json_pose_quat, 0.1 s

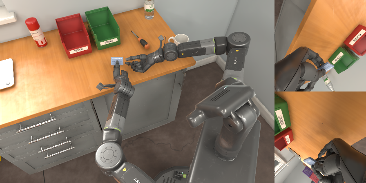R 530 -381 97, 85 51 17, 24 -7 -97, 7, tips 15 31 124, 16 63 125, 6 44 74, -10 40 66, -22 39 59. L 569 -337 103, 45 -87 20, -23 10 97, 4, tips 16 -37 124, 24 -57 125, 7 -56 125, -10 -42 58, -22 -41 52. Camera 156 308 902, 25 -53 -81, -92 -40 -3
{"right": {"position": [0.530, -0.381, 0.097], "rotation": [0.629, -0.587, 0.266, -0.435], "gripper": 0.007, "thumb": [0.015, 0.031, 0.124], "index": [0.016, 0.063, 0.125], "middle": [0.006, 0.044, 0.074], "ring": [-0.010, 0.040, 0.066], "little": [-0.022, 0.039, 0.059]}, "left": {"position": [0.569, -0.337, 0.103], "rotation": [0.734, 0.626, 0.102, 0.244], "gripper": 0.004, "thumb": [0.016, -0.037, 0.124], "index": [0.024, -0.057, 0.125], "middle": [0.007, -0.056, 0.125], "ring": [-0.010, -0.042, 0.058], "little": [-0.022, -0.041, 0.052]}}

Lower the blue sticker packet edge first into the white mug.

{"right": {"position": [0.545, -0.372, 0.100], "rotation": [0.633, -0.588, 0.263, -0.430], "gripper": 0.005, "thumb": [0.014, 0.032, 0.124], "index": [0.015, 0.063, 0.125], "ring": [-0.010, 0.040, 0.067], "little": [-0.021, 0.040, 0.060]}, "left": {"gripper": 0.000, "thumb": [0.017, -0.044, 0.122], "index": [0.023, -0.053, 0.124], "middle": [0.007, -0.053, 0.124], "ring": [-0.011, -0.041, 0.057], "little": [-0.021, -0.041, 0.052]}}
